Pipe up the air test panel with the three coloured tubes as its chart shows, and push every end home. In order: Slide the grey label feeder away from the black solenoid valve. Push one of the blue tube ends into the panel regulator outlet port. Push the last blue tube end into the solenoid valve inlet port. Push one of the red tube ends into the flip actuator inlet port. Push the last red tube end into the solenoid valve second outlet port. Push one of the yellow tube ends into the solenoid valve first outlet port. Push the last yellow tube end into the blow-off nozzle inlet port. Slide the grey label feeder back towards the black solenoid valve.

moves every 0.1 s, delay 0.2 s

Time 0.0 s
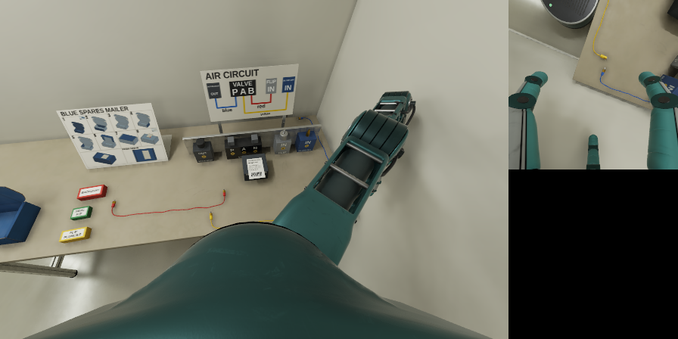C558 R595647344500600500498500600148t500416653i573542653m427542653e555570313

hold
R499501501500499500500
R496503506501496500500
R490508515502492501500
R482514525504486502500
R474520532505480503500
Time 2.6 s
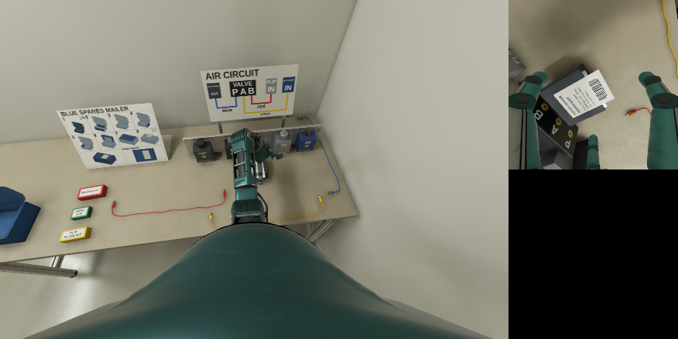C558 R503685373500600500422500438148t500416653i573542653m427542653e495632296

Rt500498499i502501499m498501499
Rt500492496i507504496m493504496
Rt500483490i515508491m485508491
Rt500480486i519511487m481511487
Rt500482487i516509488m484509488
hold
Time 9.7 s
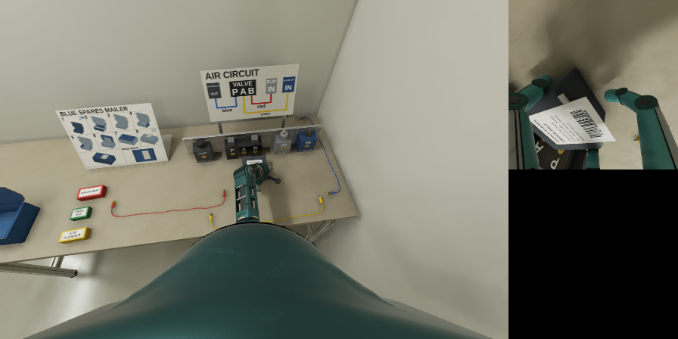C558 R502707367496597526420512441104t500424652i525514651m434538651e497642276

R501500490
R501500485
R502499481
R503499478
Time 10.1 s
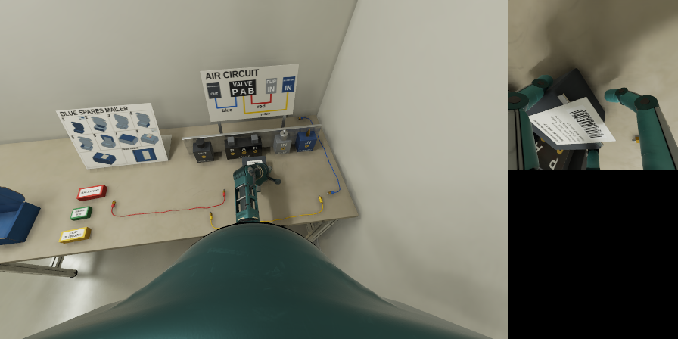C558 R502707365496597526420512441104t500424652i525514651m433538651e497643274

R503500478
R503499481
R502500486
hold
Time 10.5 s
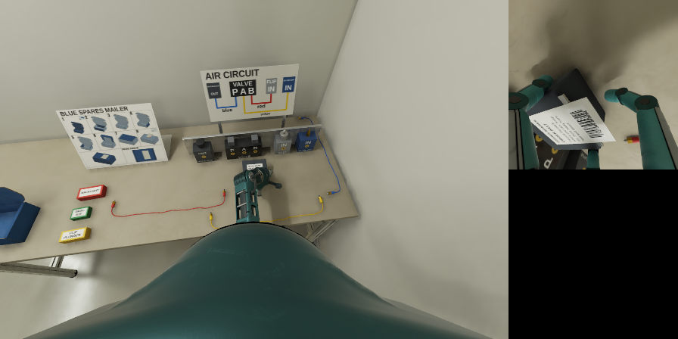C558 R503707360496597526421512440104t500425652i525514651m433539651e498644268

hold
hold
R502500488t500529503m544476499
R503500481m545476499
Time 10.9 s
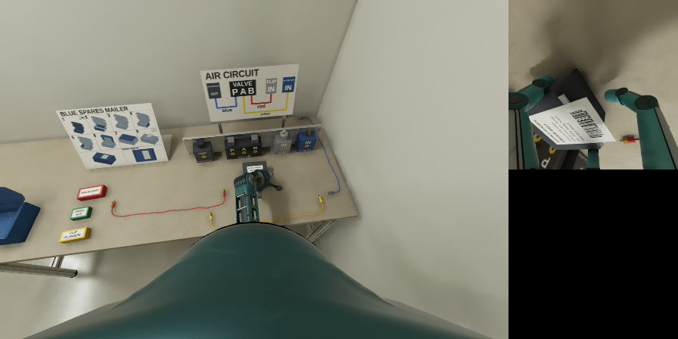C558 R503707358496597526421512440104t500425652i525514651m433539651e498645267

R504500475m545476499
R504499472m545476499
R504500472m545477499
R504500473m545477499
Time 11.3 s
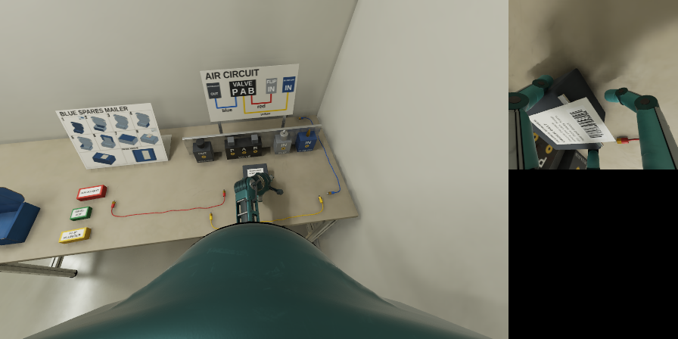C558 R504707352496597526421512440104t500425652i525514651m433539651e499646261

R504500475m545477499
R504500479m545477499
R503499485m545477499
Rm546477499
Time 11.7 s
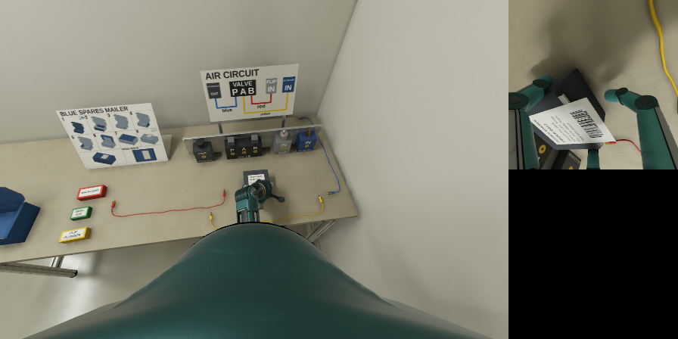C558 R505707345495596526421512440104t500425652i525514651m433539651e500647253

Rt499528503m546478499
Rt499528503m546478499
Rt499521504m535483502
R501500497t500507502m512494503
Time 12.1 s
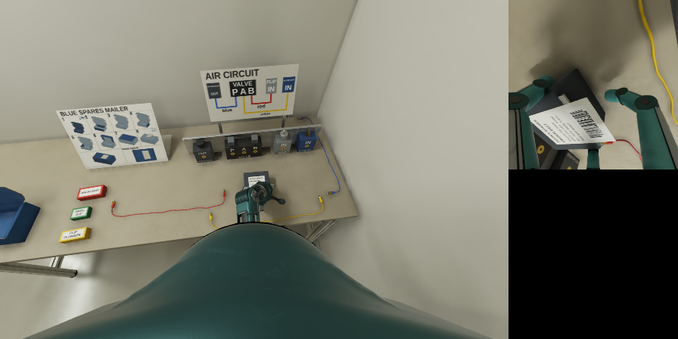C558 R505707344496597526421512440104t500425652i525514651m433539651e500647252

R500500500500500500500t500499500m499500500
Ri501501500
R500499501t500499500i502501500m499500500
R500498500t500499500i503502500m499500501
R500496500t500497500i507504500m497502501
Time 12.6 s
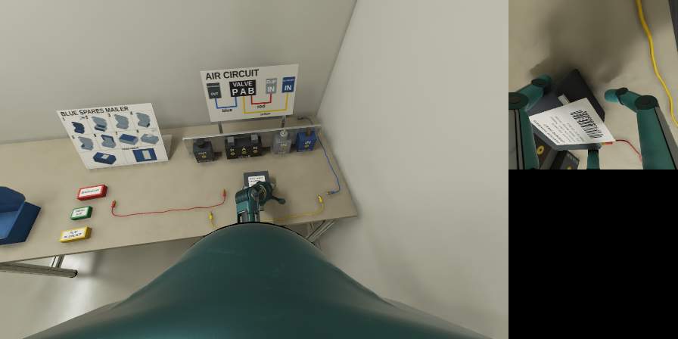C558 R505707344496597525421512440110t500422651i526515651m430540650e499647254

R500492497t500497500i517510501m493504500
R500486495t500491500i526515502m488507496
R501475495497500499500t500490498i532518501m488507492
R501465496493500499500t500491496i532519499m487508489
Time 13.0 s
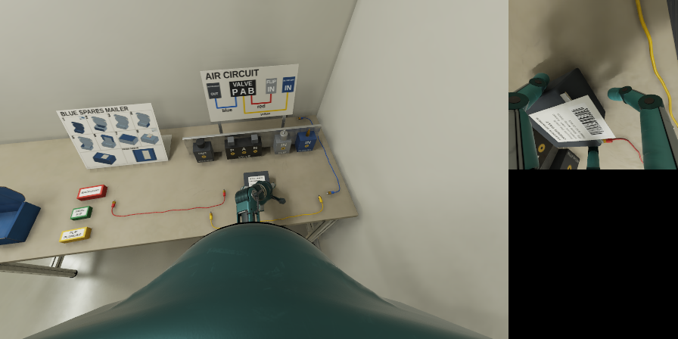C558 R505704343496597525421512440124t500418651i536521652m424544651e500647252

R499461499491500499500t500489493i529517494m488507490
R499463501491500499500t500493495m493504494
R500477501t500497499m498501499
R500492500t500503502m502499501
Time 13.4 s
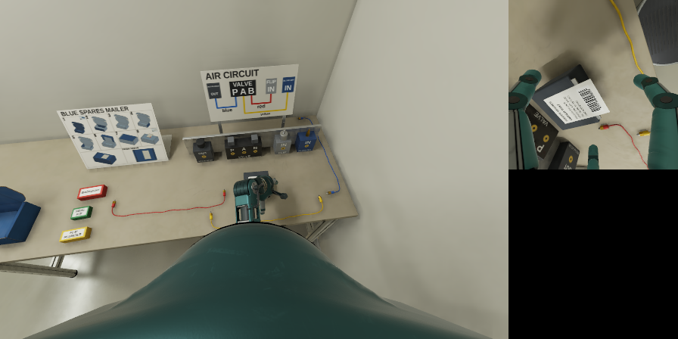C558 R505690342497599516421508440148t500405646i574543651m410552640e499647259

Rt500505503m504498502
Rm505497503
Rm504498503
Rm503498503
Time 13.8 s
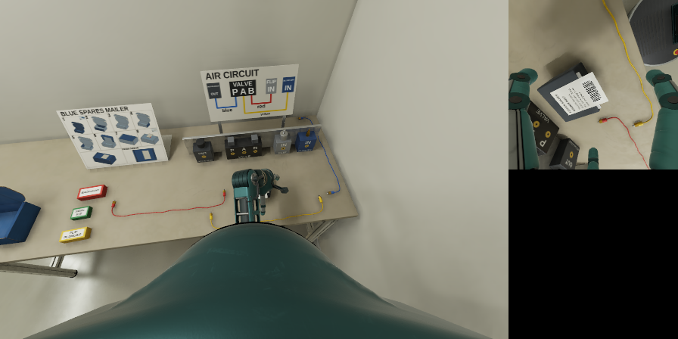C558 R505686342497599514421506439148t500407647i580546648m411551641e499646260

Rt500501501i499499501m504498504
Rt500504502i497498502m507496505
Rt500506504i495497504m510494507
Rt500507504i494497504m510494507
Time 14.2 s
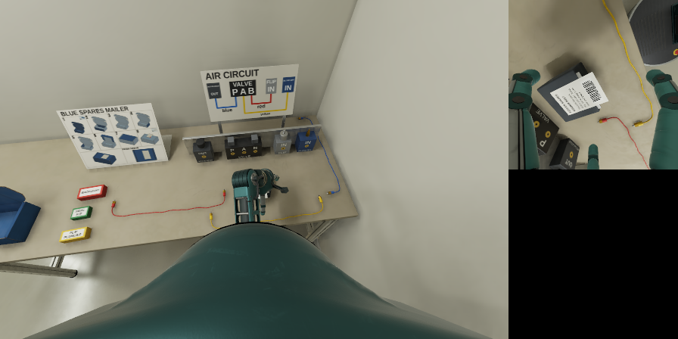C558 R505686342497599514421506439148t500409649i579546648m417548645e499646260

hold
hold
hold
hold
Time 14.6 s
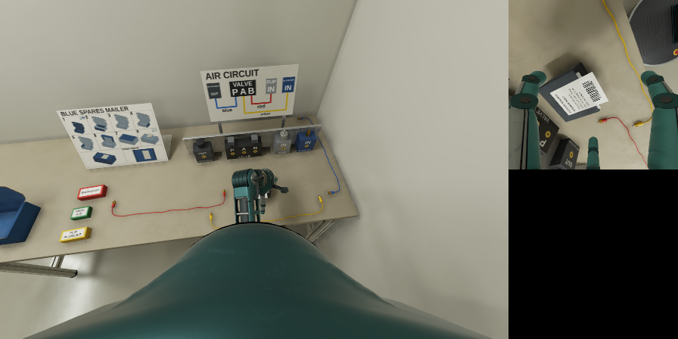C558 R505686342497599514421506439148t500415652i574543652m426543652e499646260

Rt500503500i497498500m503498500
Rt500508500i492496500m508496500
Rt500511500i490494500m510494500
Rt500510500i490494500m510494500
Rt500508500i490494500m510494500
Rt500505500i490494500m510494500
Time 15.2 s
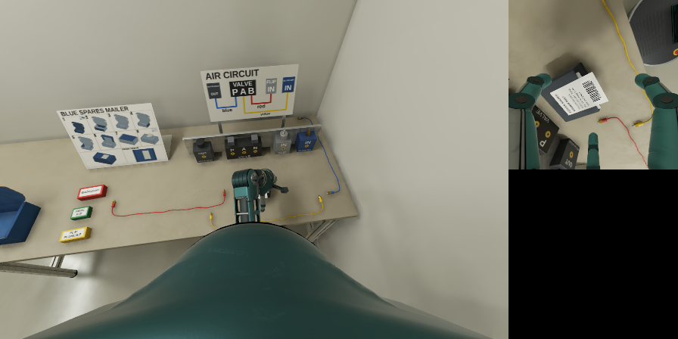C558 R505686342497599514421506439133t500425653i564537653m435537653e499646260

Rt500505500i490494500m510494500
Rt500506500i490494500m510494500
Rt500507499i490494500m510494500
Rt500508499i490494500m510494500
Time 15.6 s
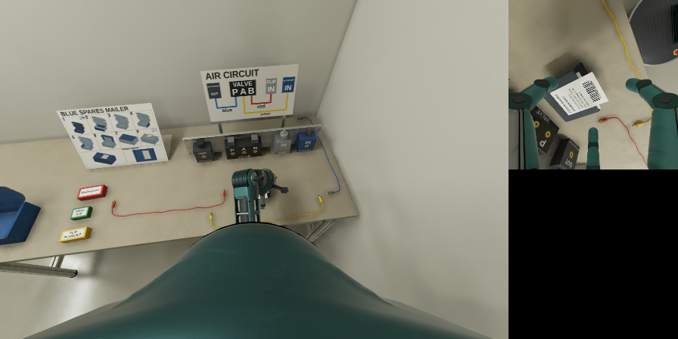C558 R505686342497599514421506439106t500434653i551529653m449530653e499646260

Rt500509499i490494499m510494499
Rt500509500i490494494m510494495
Rt500509500i490494490m510494490
Rt500509501i489494486m511494486
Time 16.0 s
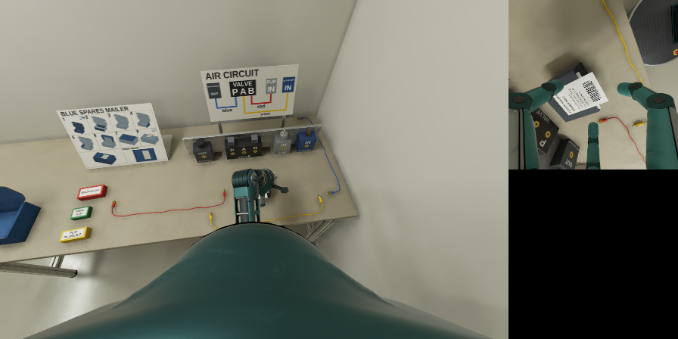C558 R505686342497599514421506439084t500443652i541523652m459524652e499646260

Rt500512495i490494489m510494488
Rt500512491i490494493m510494493
Rt500511488i491495498m509495498
Rt500512488i495497499m505497499
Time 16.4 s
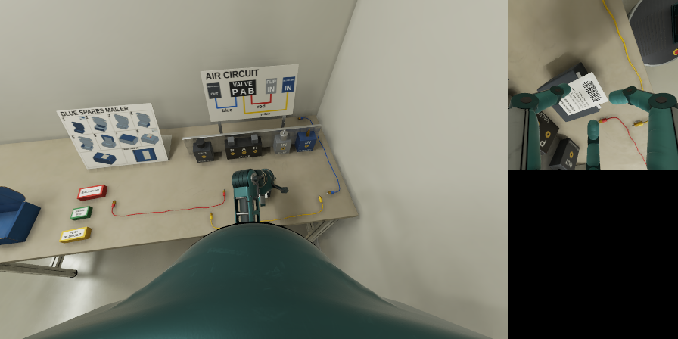C558 R505686342497599514421506439051t500459648i526515637m474515637e499646260

Rt500510493i496497500m505497500
Rt500508496
Rt500506499
Rt500505500
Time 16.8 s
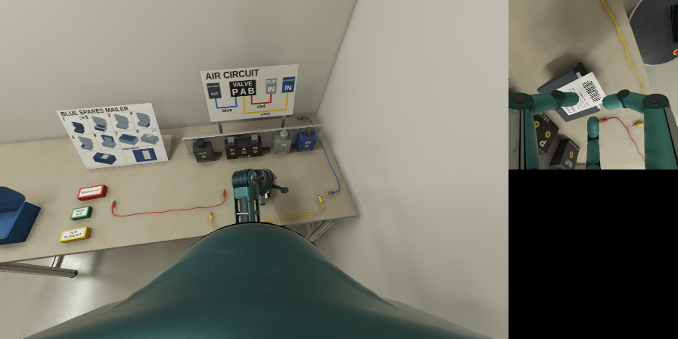C558 R505686342497599514421506439032t500472637i520511637m481511637e499646260

Rt500505500
Rt500503499i498499499m502499499
Rt500504498i495497497m505497497
Rt500501500i499500500m499500500
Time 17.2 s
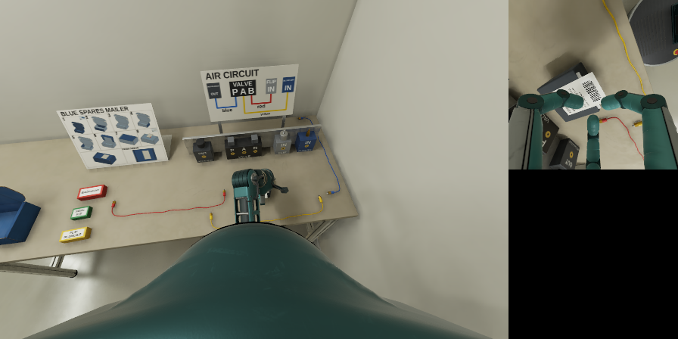C558 R505686342497599514421506439027t500477637i519511637m482510637e499646260

Ri501501501
hold
hold
B503500499
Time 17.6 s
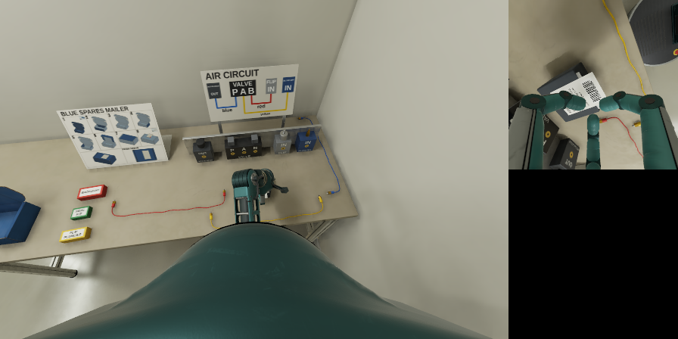C558 R505686342497599514421506439025t500479636i517510636m482510636e499646260

B513500496
B528500492
B541500488
B551499485
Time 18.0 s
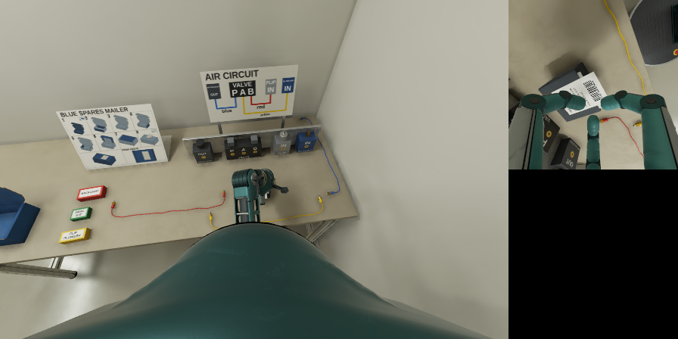C558 R505685343497599514421507439026t500479636i518510636m482511636e499647264

B557499482
B560499483
B557499484
B551499485
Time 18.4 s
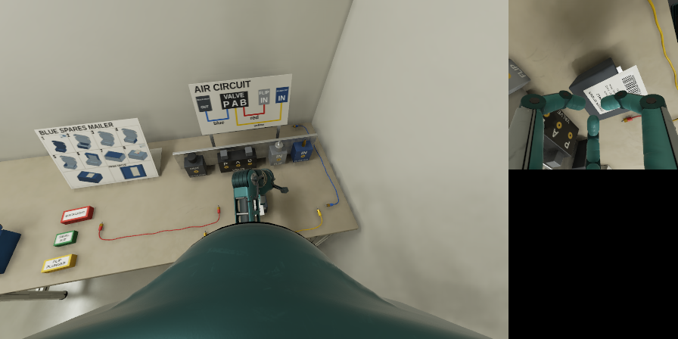C558 R505686342497599513421506439026t500479636i518510636m482511636e499646262

B542499488
B530500492
B515500497
hold
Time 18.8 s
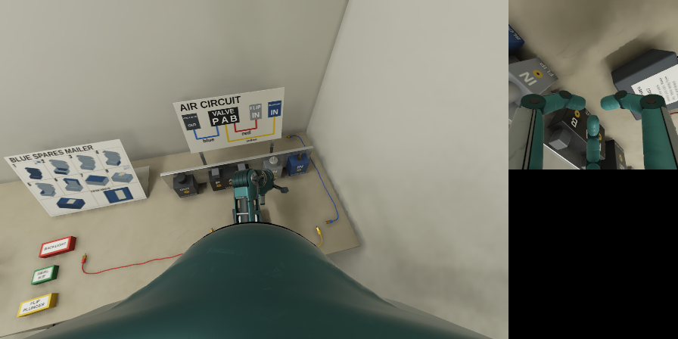C558 R505686341497599513421506439026t500479636i518510636m482511636e499646260

hold
hold
hold
hold
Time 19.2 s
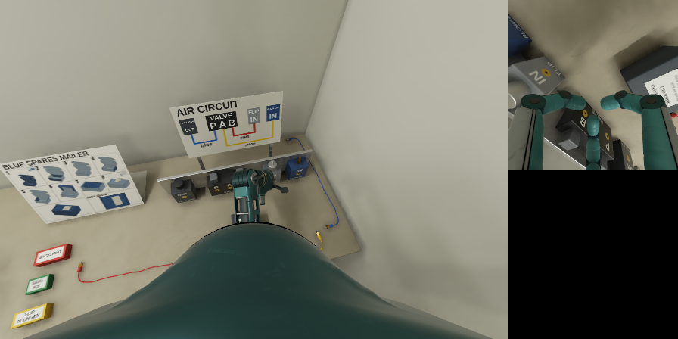C558 R505686342497599514421506439026t500479636i518510636m482511636e499646261

hold
hold
hold
hold
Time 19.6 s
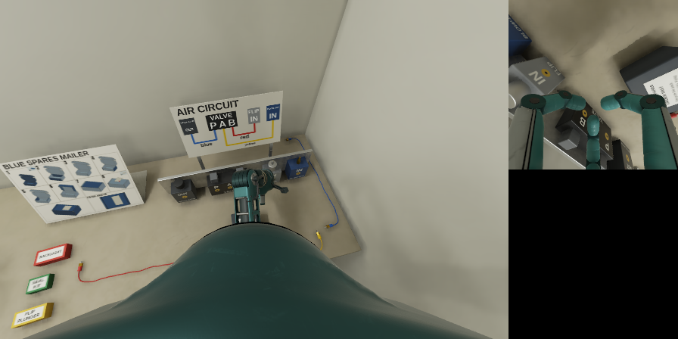C558 R505686342497599513421506439026t500479636i518510636m482511636e499646259

R501500500500501500500
R504501500499507501500
R508501498499514501500
R513501496499521502500
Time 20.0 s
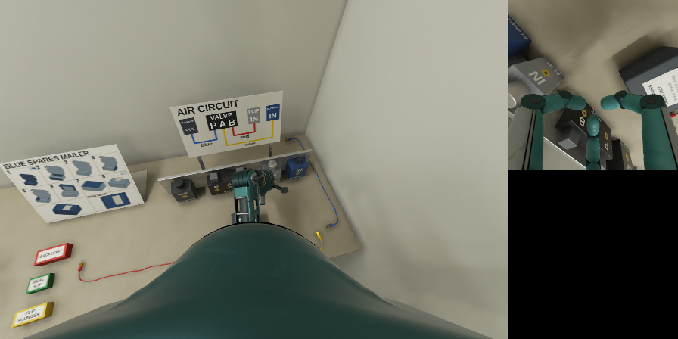C558 R505686342497599513420506441026t500479636i518510636m482511636e499646261

R517501494498527504500
R518500493498530504500
R518501493499531503500
R518501494500532503500
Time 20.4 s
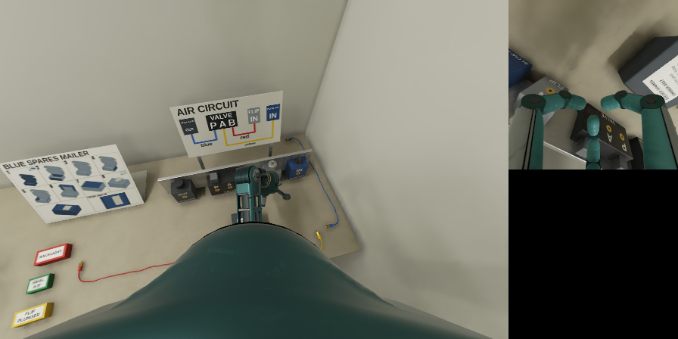C558 R512686340497599512404501472026t500479636i518510636m481511636e500646265

R519501494501532503500
R519501493502530503500
R519502493504528503500
R519503493506526503500
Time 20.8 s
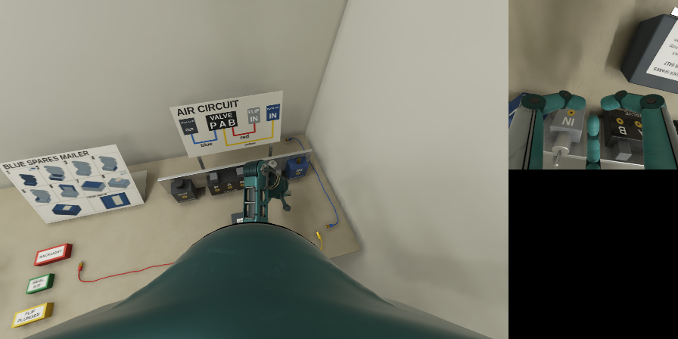C558 R520687337498599514402496519026t500479636i518510636m481511636e501645268

R519504493508525503500
R520504493510525503500
R519505493511525504500
R519505492512526505500
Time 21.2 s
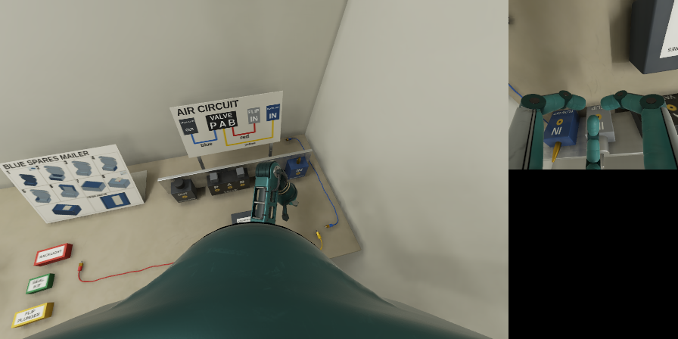C558 R528688334501597525417487555026t500479636i518510637m481511636e503645265

R518503493513527505500
R517503492513528506500
R517503493513529506500
R516503493512530507500
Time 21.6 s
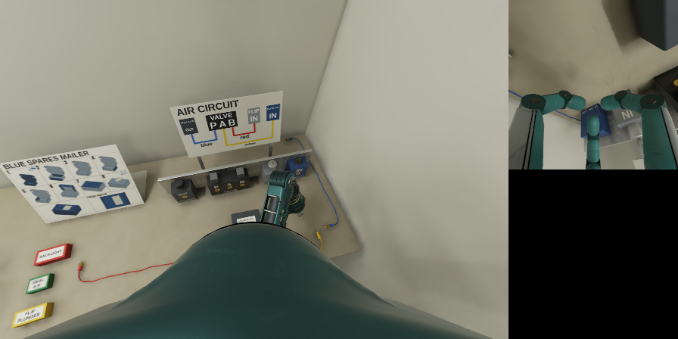C558 R537690332507591541447469579026t500479636i518510637m481511636e504646260

R515502494511530508500
R514502494511529508500
R514502495510529508500
R513501495509530509500
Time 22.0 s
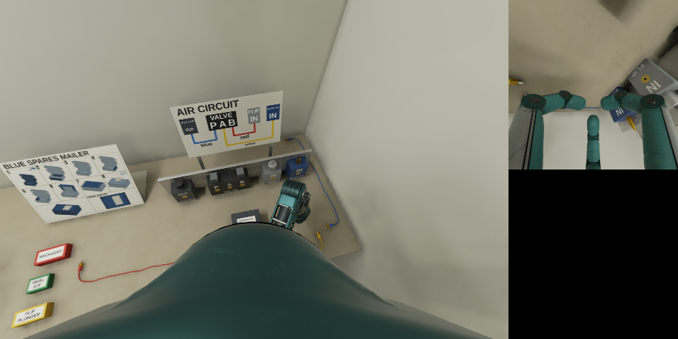C558 R544691329518584551490450586026t500479636i518510637m481511636e504647256

R513501495508530510500
R513501496507530510500
R513501497507530510500
R514501496506530511500
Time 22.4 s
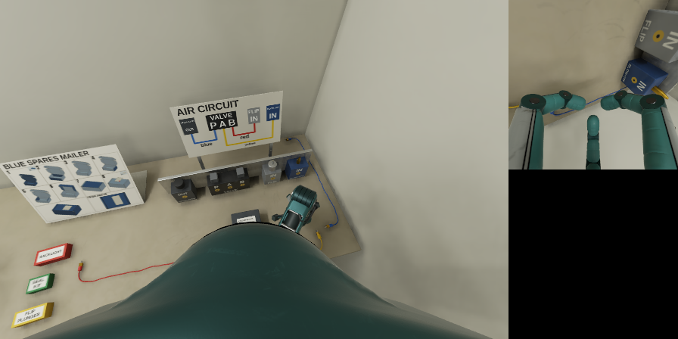C558 R550691327530580551534441573026t500479636i518510637m481511636e505647255

R514501496505530511500
R514500496504530512500
R514499496503530513500
R516499496502530513500
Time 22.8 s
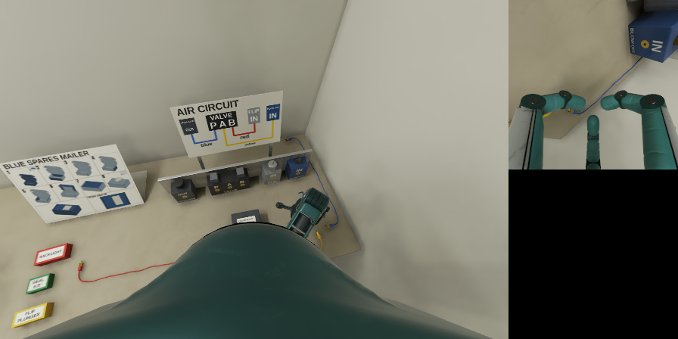C558 R556692325539582542571445543026t500479636i518510637m481511636e508646257

R516499496501530513500
R517498496501529514500
R518497495500529515500
R519497494498528515500
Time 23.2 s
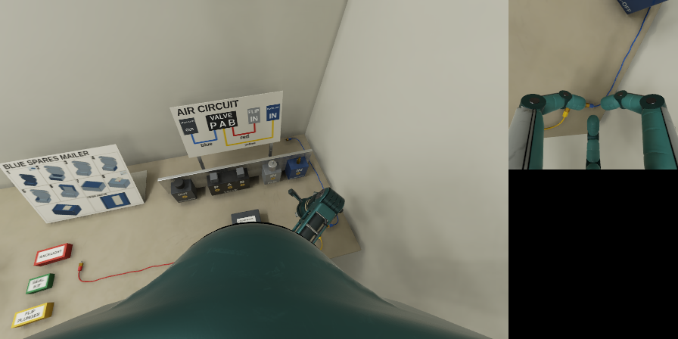C558 R563691323537589526592461504026t500479636i518510637m481511636e515645262

R520498493497526515500
R520498493497524515500
R520500493497523513500
R522506492497523510500
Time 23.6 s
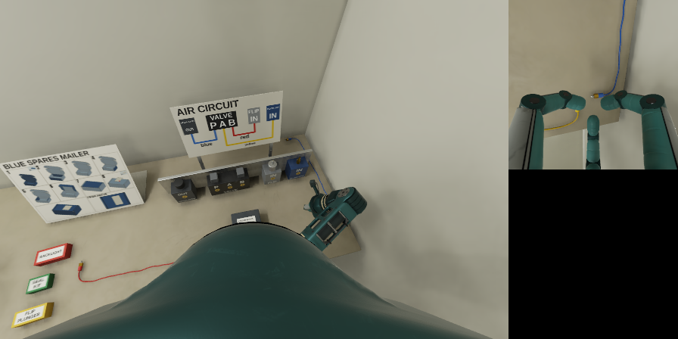C558 R572691320520597509591484462026t500479636i518510637m481511636e525641267

R523512491499522507500
R521515492500520504500
R517515494500516501500
R509509496500509499500
